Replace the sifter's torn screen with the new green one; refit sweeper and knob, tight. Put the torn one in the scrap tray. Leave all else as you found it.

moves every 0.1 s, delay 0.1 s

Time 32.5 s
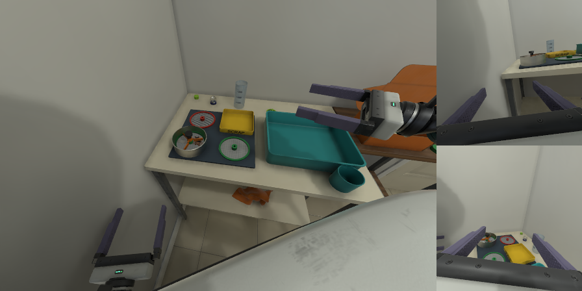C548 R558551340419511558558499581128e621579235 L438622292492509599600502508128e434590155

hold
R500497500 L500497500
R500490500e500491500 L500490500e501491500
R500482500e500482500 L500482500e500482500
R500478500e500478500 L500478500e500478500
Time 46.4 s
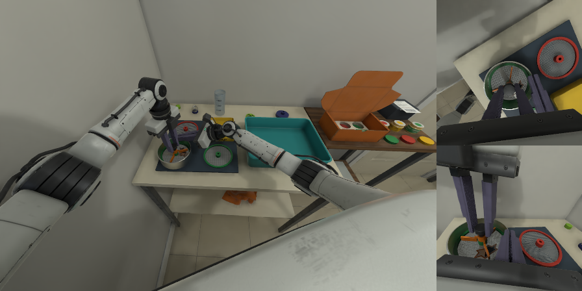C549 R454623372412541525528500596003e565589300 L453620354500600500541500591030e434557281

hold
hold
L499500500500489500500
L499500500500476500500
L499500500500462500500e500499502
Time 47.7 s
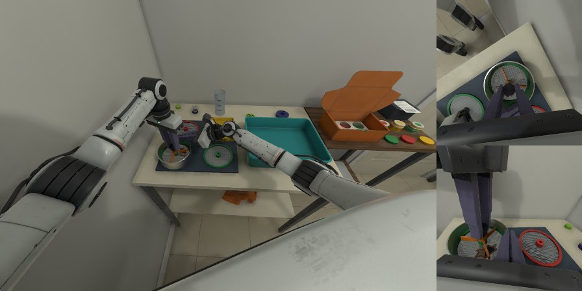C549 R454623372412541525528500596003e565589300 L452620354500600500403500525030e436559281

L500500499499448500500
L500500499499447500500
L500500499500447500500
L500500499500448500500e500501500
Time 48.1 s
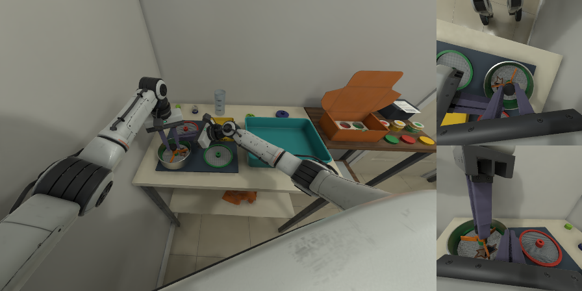C549 R454623372412541525527500596003e565589300 L452620354499600500421500439030e438560280

L500500500499448499500
L500500500500447499500
L500500500500447500500
L500500500500448500500
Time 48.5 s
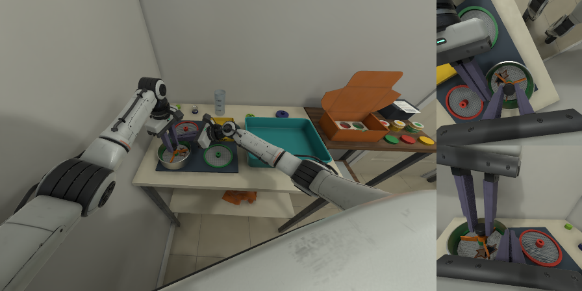C549 R454623372412541525527500596003e565589300 L452620354500600500490500401030e440560280

L500500500500448500500
L500500500500447500500
L500500500500449500500
L500500501500459500500
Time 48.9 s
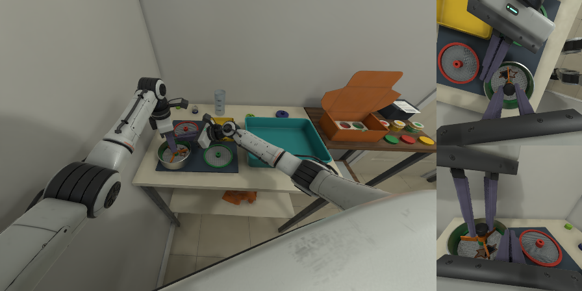C549 R454623372412541525527500596003e565589300 L452620354500600500556500417030e442562280

L500500501500471500520
L500500501500484500500
hold
hold
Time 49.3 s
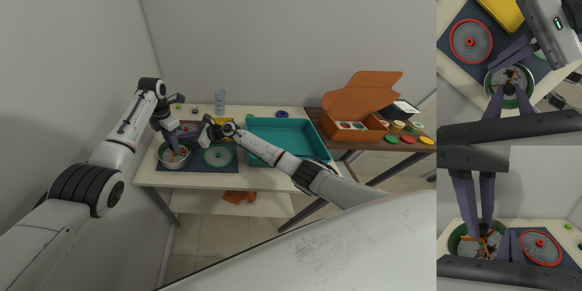C549 R454623372412541525528500596003e565589300 L452620354500600500577500436050e443562280

hold
hold
L500500500500502500500
L500500500500514500500
L500500500500529500500
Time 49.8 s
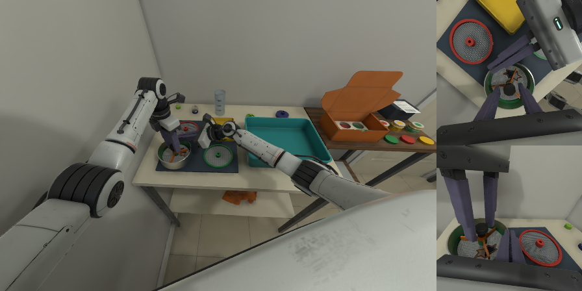C549 R454623372412541525528500596003e565589300 L452620354500600500570500429050e442562280

L500500500500542500500
L500500500500550500500
L500500500500553500500
L500500500500554500500e492496501
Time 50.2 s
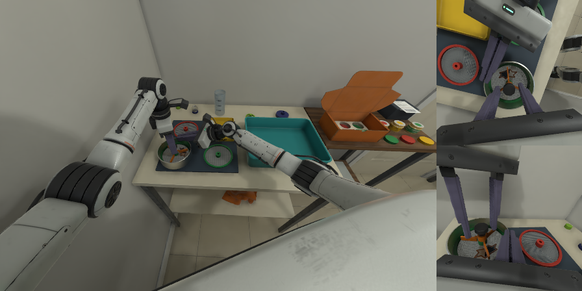C549 R454623372412541525528500596003e565589300 L452620354500600500506500400050e441561280

L500500500500554500500
L500500500500553500500
L500501500500553500500
L500500501500554500500
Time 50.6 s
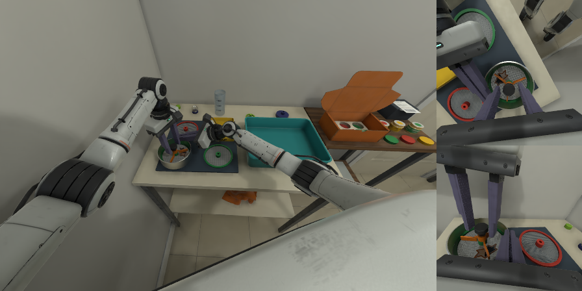C549 R454623372412541525528500596003e565589300 L452620354500600500431500428050e438560280

L500500501500554500500
L500500500499554500500
L500500500499554500500
L500500500500554500500
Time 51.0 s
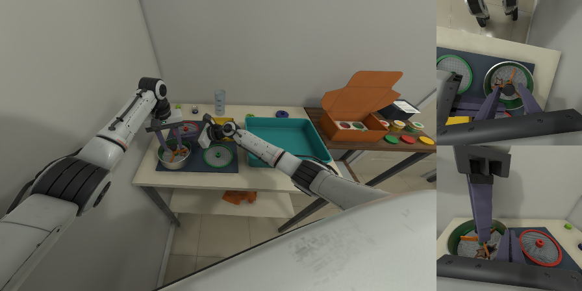C549 R454623372412541525528500596003e565589300 L452620354500600500400500503050e437558281

L500501500500554500500
L500500500500554500500
L500500501500554500500
L500500500500554500500
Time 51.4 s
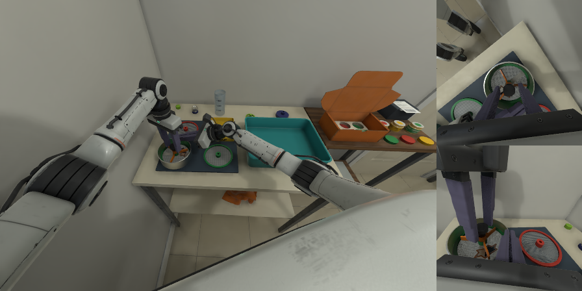C549 R454623372412541525528500596003e565589300 L452620354499600500435500576050e436558281

L500500500500553500500
L500500500500553500500
L500500501500554500500
L500500501500554500500
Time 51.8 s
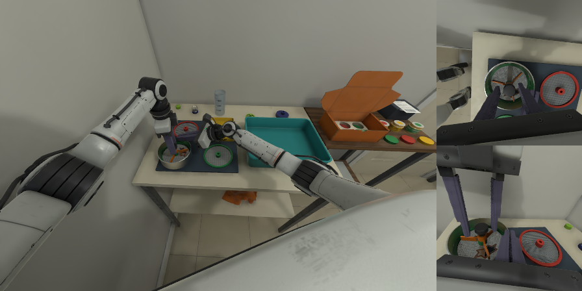C549 R454623372412541525528500596003e565589300 L452620354500600500512500599050e434557281

L500500500500554500500e494495501
L500500500500554499500
L500500500500554500500
L500501500500552500500
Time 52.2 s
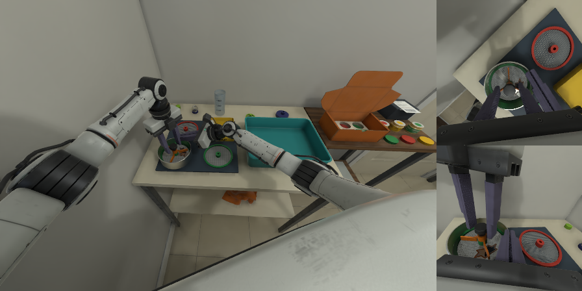C549 R454623372412541525528500596003e565589300 L452620354500600500581500558050e432555281

L500500501500544500500
L500500500500534500460
L501500500500520500460
L500501500500507500460
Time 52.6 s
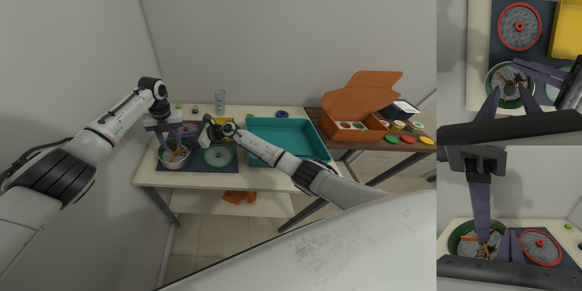C549 R454623372412541525528500596003e565589300 L452620354500600500600500510042e432555281

L500500501500501500460
L499500500500500500490
L500500500500500500490
L500500500500500500490
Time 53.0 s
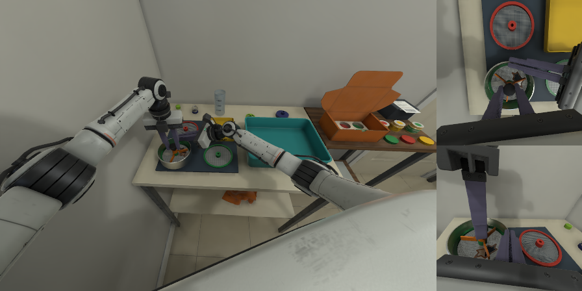C549 R454623372412541525528500596003e565589300 L452620354500600500600500509030e432555281

hold
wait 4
L499500500500486500500
L499500500500470500500
L499500500500458500500
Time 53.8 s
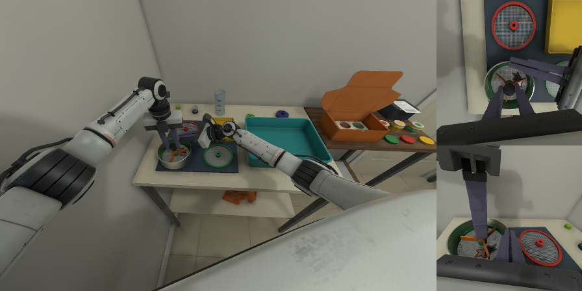C549 R454623372412541525528500596003e565589300 L452620354500600501597500523030e432555281

L500500500500450500500
L500500500500446500500
L499500500500446500500
L499500500500446499500
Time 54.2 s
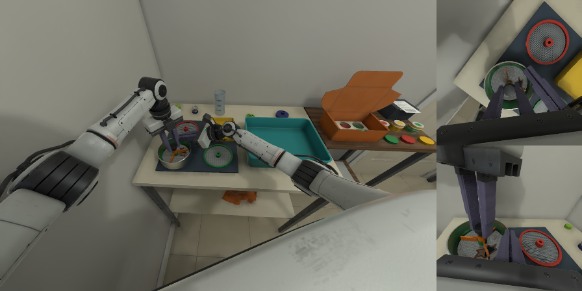C549 R454623372412541525528500596003e565589300 L453620354499600501545500589030e433557281

L499500500500446499500
L499500500499446500500e503499500
L499500500499446500500
L499500500500446500500
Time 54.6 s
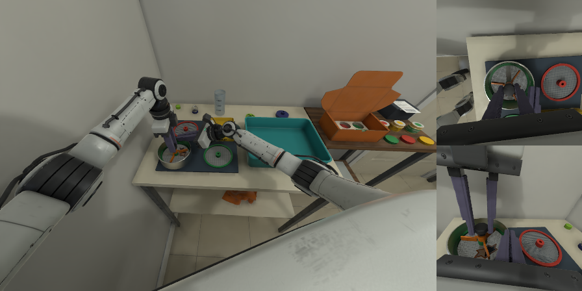C549 R454623372412541525528500596003e565589300 L452620354500600500465500594030e435557281

L499500500500446500500
L499500500500446500500
L499500500499446500500
L499500500499446500500
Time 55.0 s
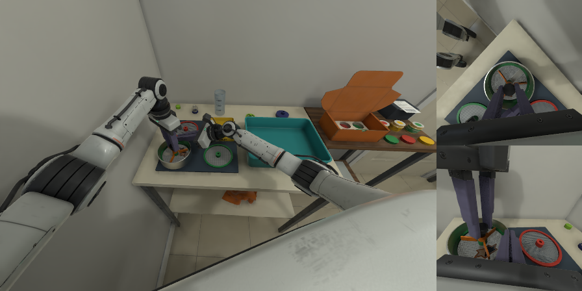C549 R454623372412541525528500596003e565589300 L452620354500600500411500547030e437558281

L500500500500446500500
L500500499500445500500e500502499
L500500499500446500500
L500500500500446500500
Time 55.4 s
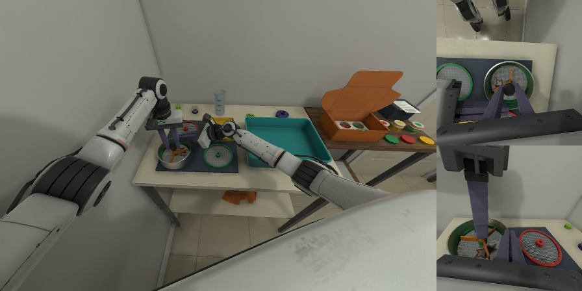C549 R454623372412541525528500596003e565589300 L452620354499600500410500456030e438559281

L500500500500446499500
L500500500500446499500
L500500500500446500500
L500500500500446500500
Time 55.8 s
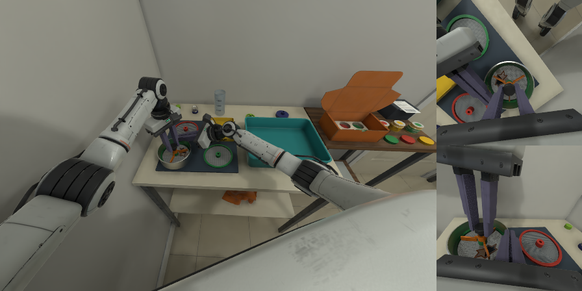C549 R454623372412541525528500596003e565589300 L452620354500600500472500404030e440560280

L500500500500446500500
L500500500500446500500
L500500500500448500500
L500500500500455500500
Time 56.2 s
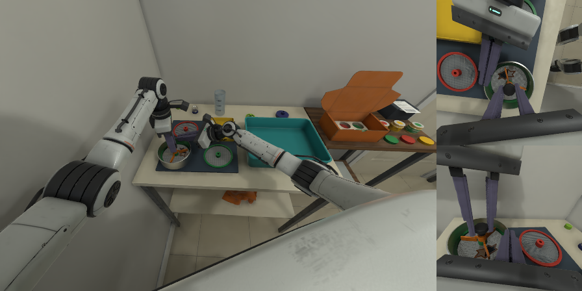C549 R454623372412541525528500596003e565589300 L452620354500600500551500414030e442561280

L500500500500465500520e499501500
L500500500500480500500
hold
hold
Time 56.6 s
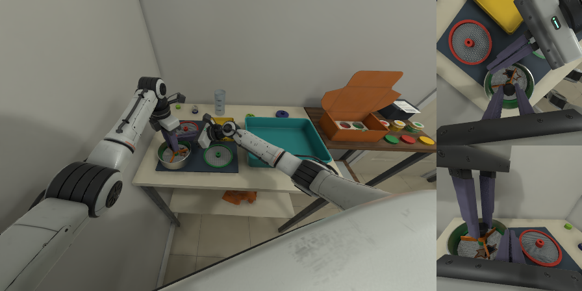C549 R454623372412541525528500596003e565589300 L452620354500600500577500436030e442561280

L500500500500500500500
hold
L500500501500502500500
L500500501500515500500
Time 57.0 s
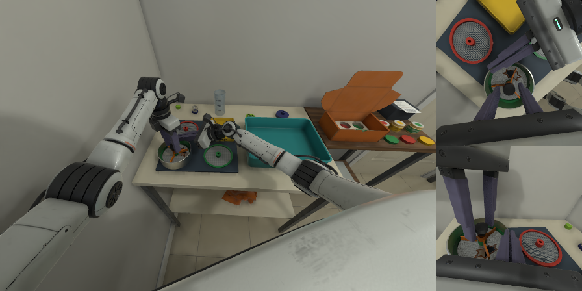C549 R454623372412541525528500596003e565589300 L452620354500600500576500435050e442561280

L500500500500529500500
L500500500500541500500
L500500500500550500500
L500500500500553500500
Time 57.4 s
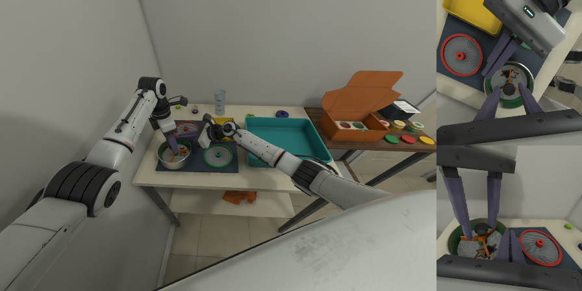C549 R454623372412541525528500596003e565589300 L452620354500600500536500407050e441561280

L500500501500554500500
L500500501500554500500
L500500500500554499500
L500500500500554499500
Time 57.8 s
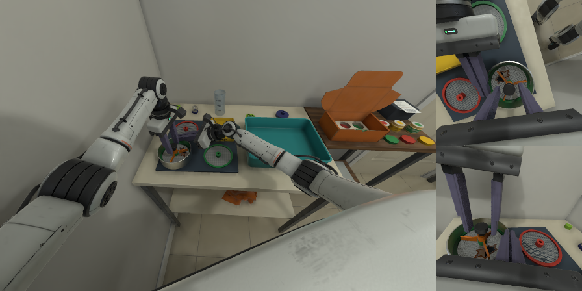C549 R454623372412541525528500596003e565589300 L452620354500600500456500410050e439560280

L500500500500554500500
L500500500500554500500
L500500500500553500500
L500500500500553500500
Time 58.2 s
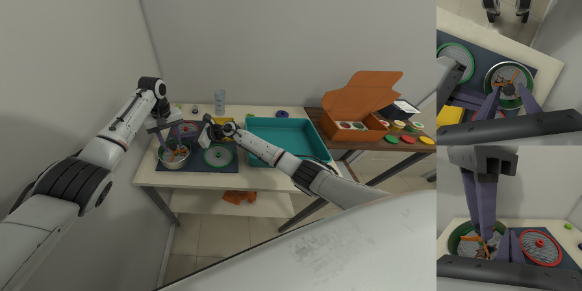C549 R454623372412541525528500596003e565589300 L452620354500600500404500472050e437559281

L500500501500554500500e494494501
L500500500500554500500
L500500500500554500500
L501500501500554500500
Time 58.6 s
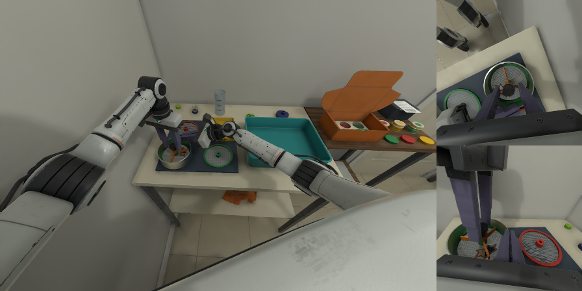C549 R454622372412541525528500596003e565589300 L452619354500600500421500561050e435557281

L500500500500554500500
L500500500500554500500
L499501500500554500500
L500501500500553500500
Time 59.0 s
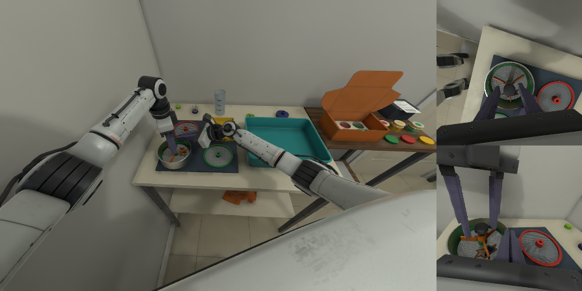C549 R454622372412541525528500596003e565589300 L452619354500600500481500598050e434556281

L500500501500553500500
L500500501501554500500
L501500500500554499500
L500500500500554500500
